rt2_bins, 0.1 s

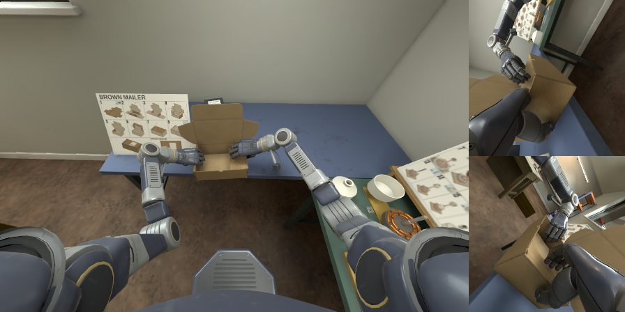R 552 -32 842, 34 25 -91, -11 97 22, 52, tips 15 15 124, 21 83 125, 4 81 125, -12 82 121, -27 82 111. L 548 179 801, 49 -17 -85, 9 99 -14, 4, tips 16 -37 124, 21 -56 124, 3 -55 126, -12 -55 121, -27 -57 108. Base. Head 0 53. Camera 102 -2 1434, 61 0 -79, 0 -100 0

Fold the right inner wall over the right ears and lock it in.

0 129 127 123 124 121 126 193 128 129 128 128 126 128 128 127 128 128 127 128 128 127 128 128 128 128 128 128 128 255 128 128 128 128 128 128 128 128 128 128 128 128 128 128 128 128 128 128 128 128
